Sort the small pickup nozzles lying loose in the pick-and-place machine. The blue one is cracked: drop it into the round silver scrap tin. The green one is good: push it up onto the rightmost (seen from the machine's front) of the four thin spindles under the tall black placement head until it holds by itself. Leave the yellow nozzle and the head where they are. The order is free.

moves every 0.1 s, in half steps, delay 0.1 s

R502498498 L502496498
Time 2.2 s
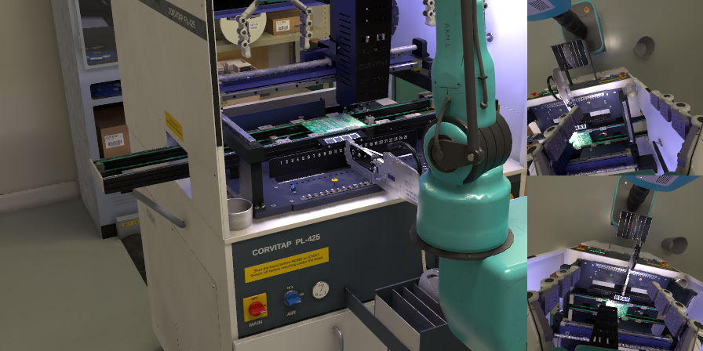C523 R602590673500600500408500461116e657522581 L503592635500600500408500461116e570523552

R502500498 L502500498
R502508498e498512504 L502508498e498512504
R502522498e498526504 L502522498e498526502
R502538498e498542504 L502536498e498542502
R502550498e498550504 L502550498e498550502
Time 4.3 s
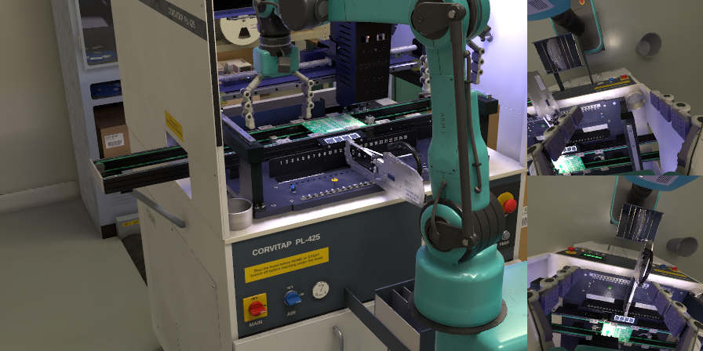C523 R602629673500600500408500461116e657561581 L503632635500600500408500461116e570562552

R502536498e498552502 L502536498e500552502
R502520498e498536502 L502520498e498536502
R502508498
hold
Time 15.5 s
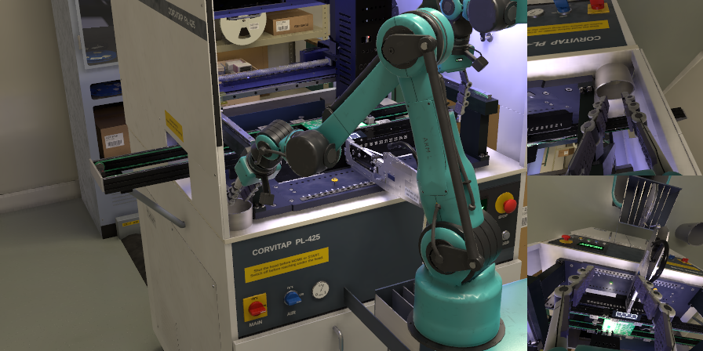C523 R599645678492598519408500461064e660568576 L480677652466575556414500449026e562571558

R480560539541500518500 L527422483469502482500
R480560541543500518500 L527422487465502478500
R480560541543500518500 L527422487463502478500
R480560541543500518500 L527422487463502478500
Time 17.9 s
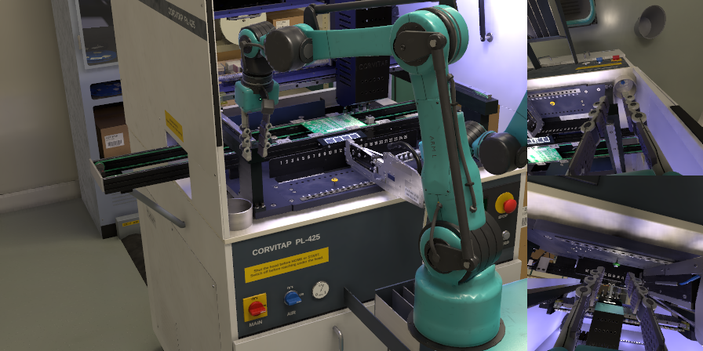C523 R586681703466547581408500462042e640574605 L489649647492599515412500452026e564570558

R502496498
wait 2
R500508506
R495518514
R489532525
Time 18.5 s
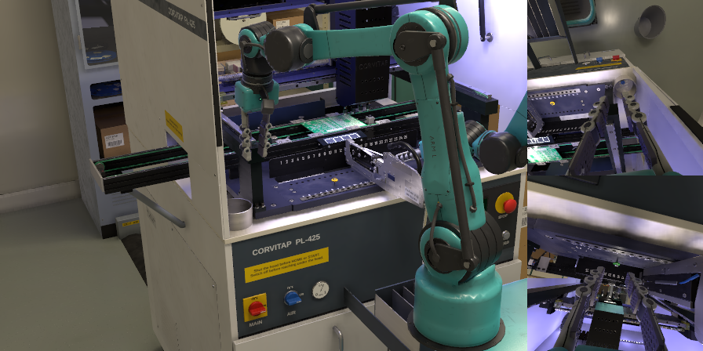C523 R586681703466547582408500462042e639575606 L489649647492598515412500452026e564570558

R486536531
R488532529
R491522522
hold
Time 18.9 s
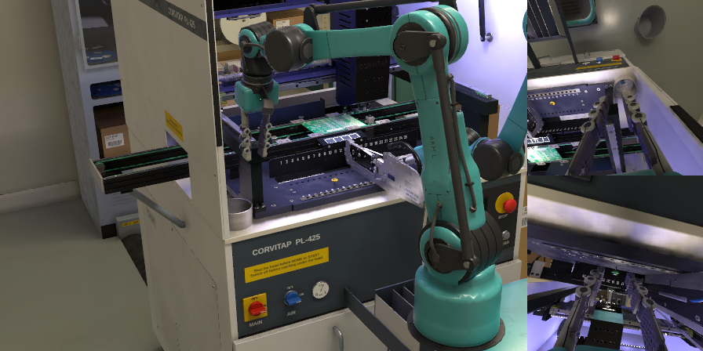C523 R584687708466547582408500461042e635580614 L489649647492599515412500452026e564570558

hold
R502498500
R502496500500500500460
R502496500500500500460
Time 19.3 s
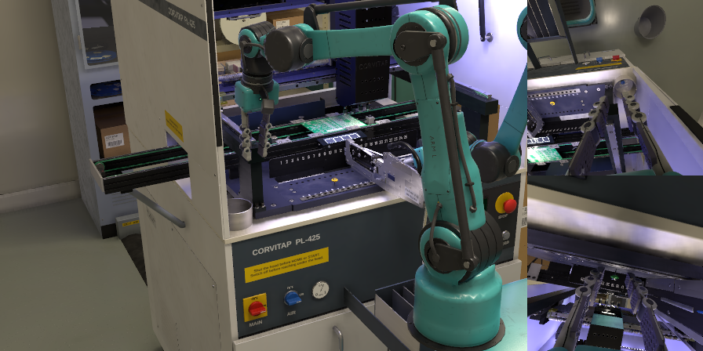C523 R583688709466547581408500461042e634580614 L489649647492598515412500452026e564570558

R502496500500500500460
R502498498500500502463
hold
hold
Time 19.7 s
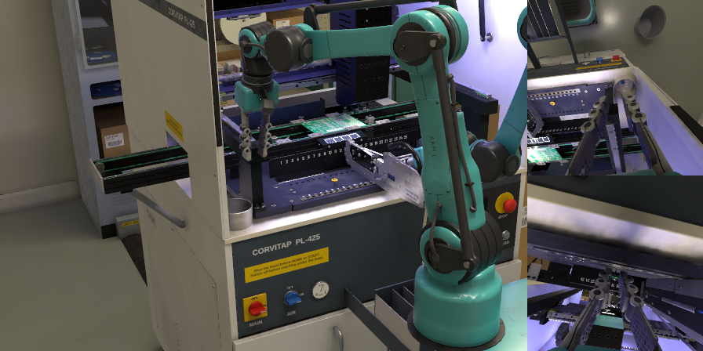C523 R583688709466547581408500461014e634580615 L489649647492598515412500452026e564570558

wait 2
R502490500500498500500
R502482504500496498500
R503466516500490498500
R502456530500484500500
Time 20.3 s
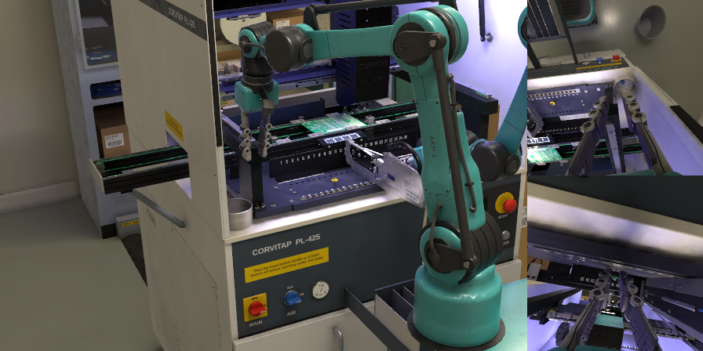C523 R583687709465547581408500460014e636579613 L489649647492599515412500452026e564570558

R501446550500474502500
R500440566502468502500
R502436576502462502500
R502436582504458500500
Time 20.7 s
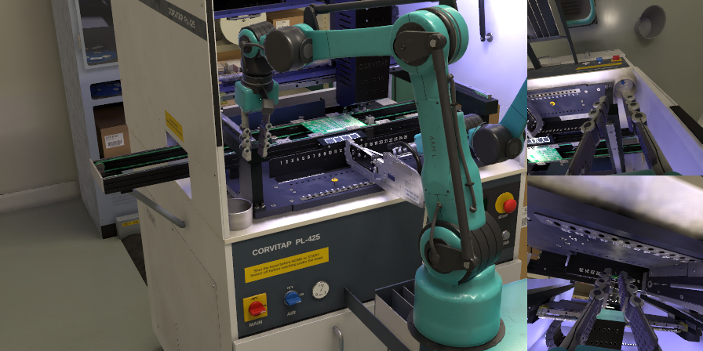C523 R583679718454548575415500448014e643577612 L489649647492598515412500452026e564570558

R499436586504456502500
R499440590504456502500
R497450594502456502500
R493460594502456502500
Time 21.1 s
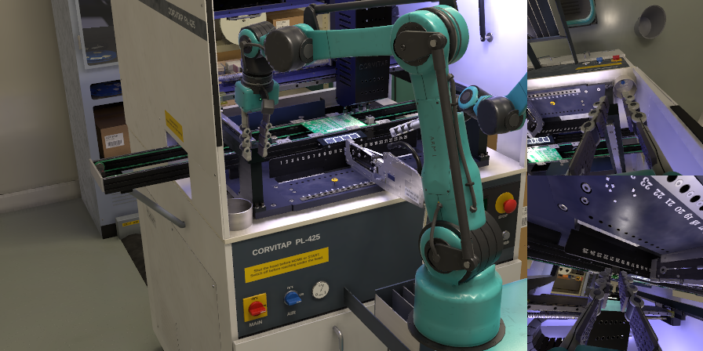C523 R583670732438548562430500429014e648579618 L489649647492598515412500452026e564570558

R483476593502456502500
R473488587502460502500
R468500576502468502500
R465506562502476500500
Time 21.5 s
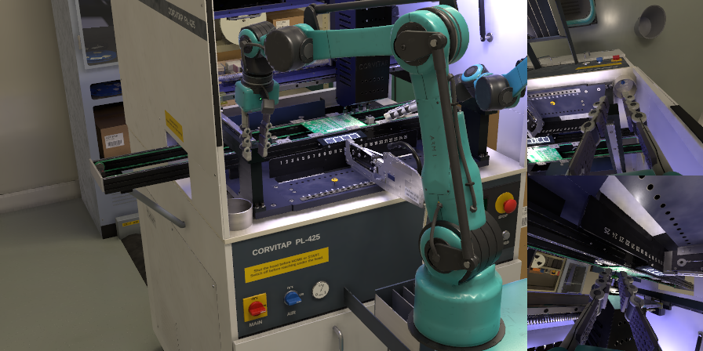C523 R580667747424547545449500414014e648588632 L489649647492598515412500452026e564570558

R469508548502486500500
R476508535
R483506525
R489504515
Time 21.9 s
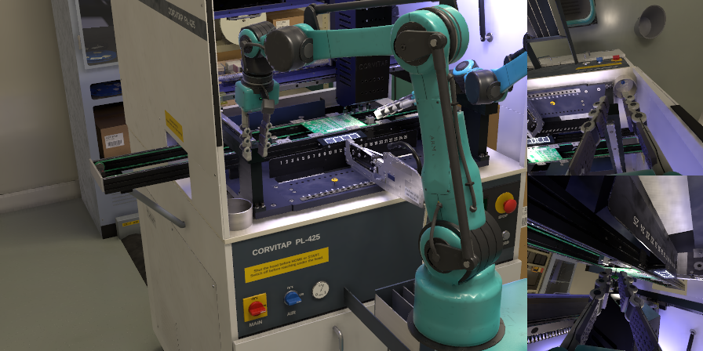C523 R575668756421547539456500410014e646594639 L489649647492598515412500452026e564570558

hold
hold
hold
hold
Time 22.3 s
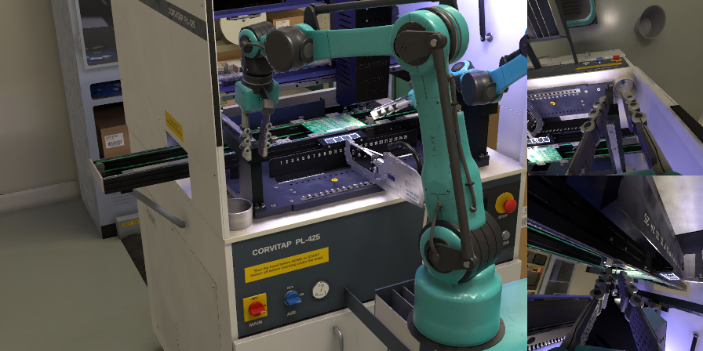C523 R574669757421547539456500410014e646595640 L489649647492598515412500452026e564570558

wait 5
R492498502
R484498505
R480496507
R482494505
R486494503
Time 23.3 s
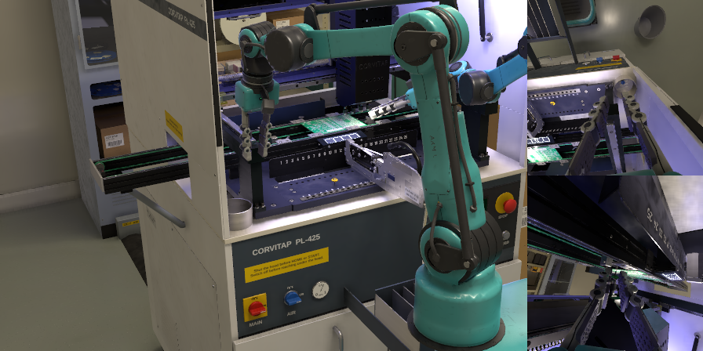C523 R571669758421547539456500410014e644596640 L489649647492598515412500452026e564570558

R490492503
R492494504 L502496498
R494494502
R494496502
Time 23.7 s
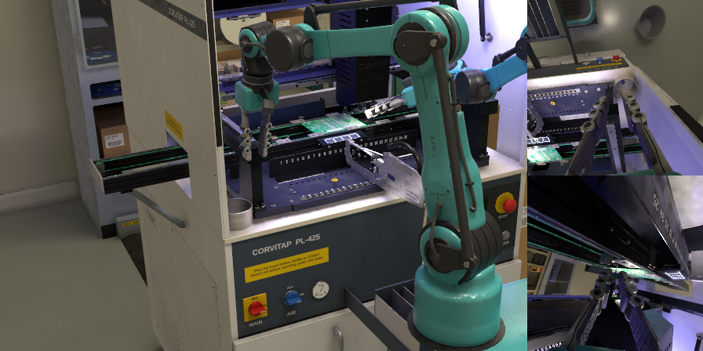C523 R570669759421547539456500410014e644597641 L489649647492598515412500452026e564570558

R494494502
R496492502
R496488502
R498486500
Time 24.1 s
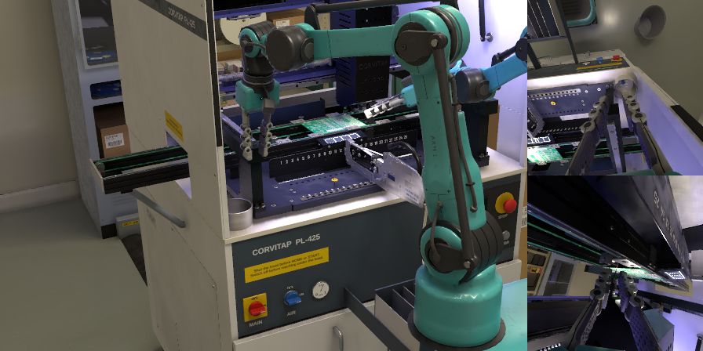C523 R569669759421548538456500410014e644597641 L489649647492598515412500452026e564570558

hold
R498490500
R498496500
R498500500
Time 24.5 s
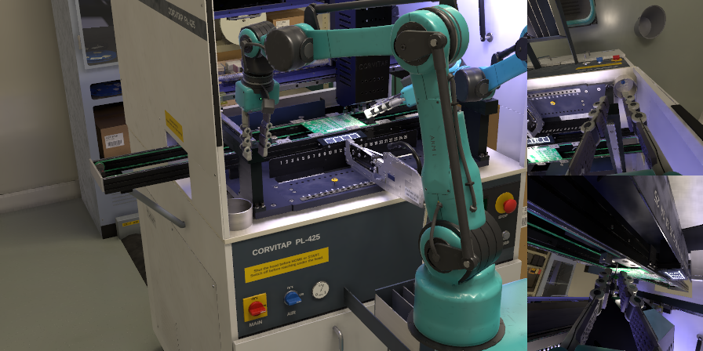C523 R569669759421548538456500410014e644597641 L489649647492599515412500452026e564570558

R498504500
R498506500
hold
hold
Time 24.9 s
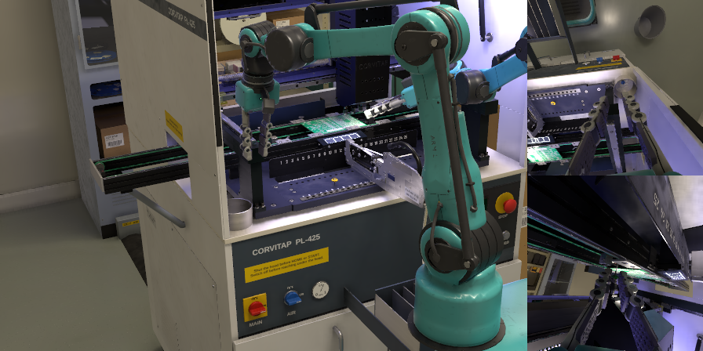C523 R569669759421547539456500410014e644597641 L489649647492598515412500452026e564570558

hold
hold
R498494500
R498492500502500500510
R498492500502500500508
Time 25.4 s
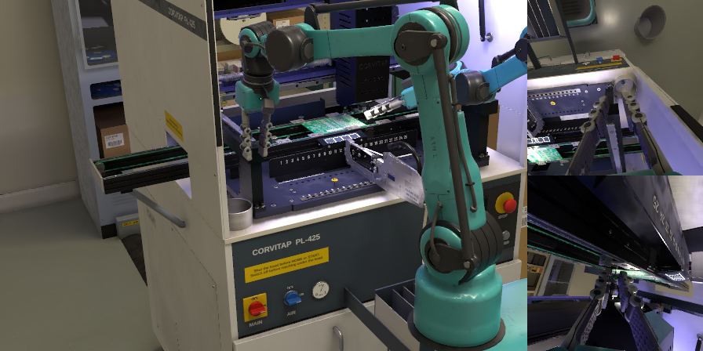C523 R569669759421547539456500410014e644597641 L489649647492598515412500452026e564570558

hold
R498496500
hold
R508494494
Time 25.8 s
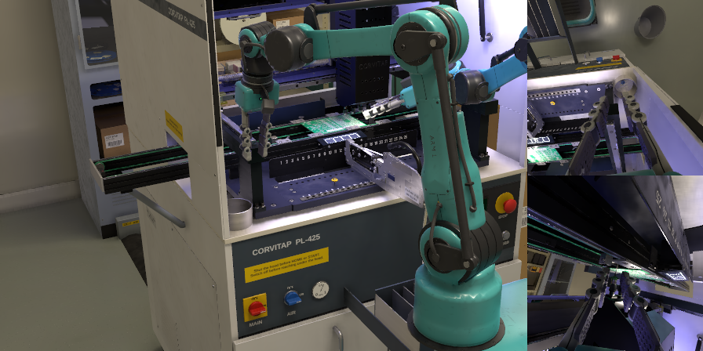C523 R569669759421547539456500410022e643597641 L489649647492599515412500452026e564570558

R515494489500502500500
R526492469500508500500
R535490448500514500500
R542482420500524500500
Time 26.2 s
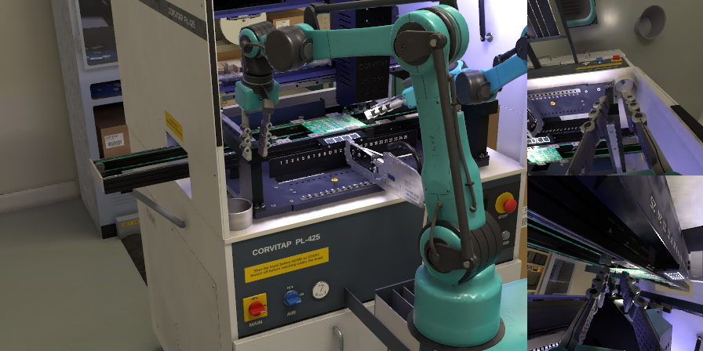C523 R571669757422547541454500411022e645593638 L489649647492599515412500452026e564570558

R547474400498532500500
R550468387498538498500
R554466383496542498500
R554464387496542496500
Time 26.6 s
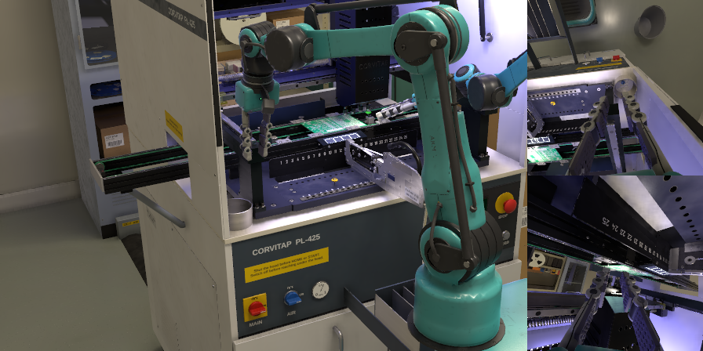C523 R579665741430547554439500421022e648580620 L489649647492599515412500452026e564570558

R552466395496538496500
R543472414498532498500
R531478438500522498500
R518486463500514500500
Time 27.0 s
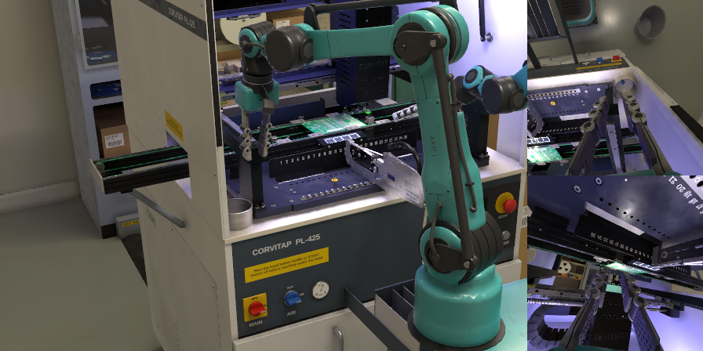C523 R587660725444549566424500435022e651572601 L489649647492599515412500452026e564570558

hold
R504496494
hold
hold
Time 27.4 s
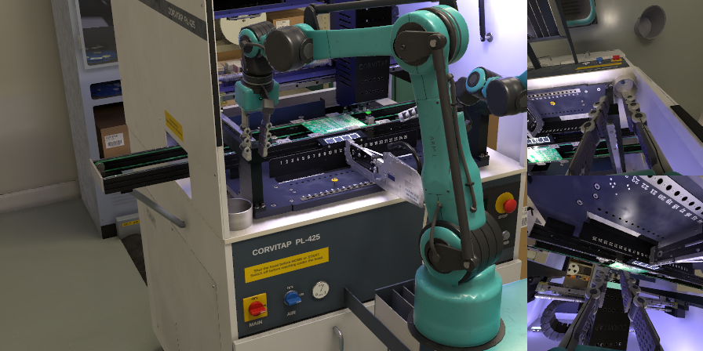C523 R588659722447550569421500439022e652571599 L489649647492599515412500452026e564570558

hold
hold
hold
hold
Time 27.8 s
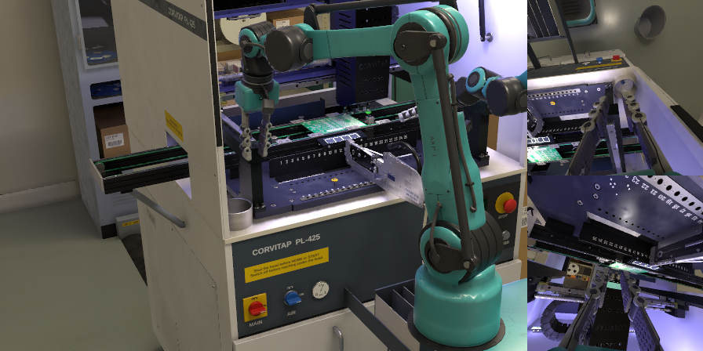C523 R588659722447550569421500439022e652571599 L489649647492598515412500452026e564570558

hold
hold
hold
hold
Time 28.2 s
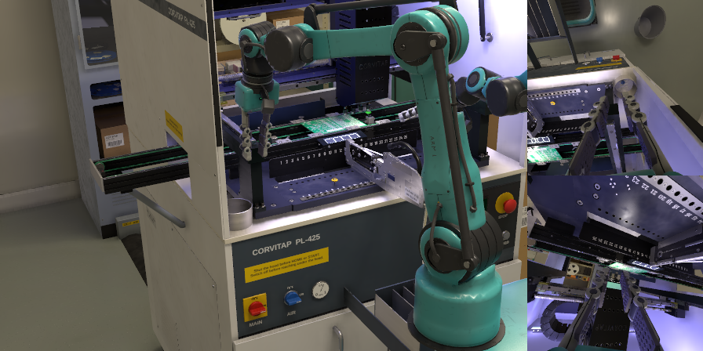C523 R588659722447550569421500439022e652571599 L489649647492598515412500452026e564570558

done
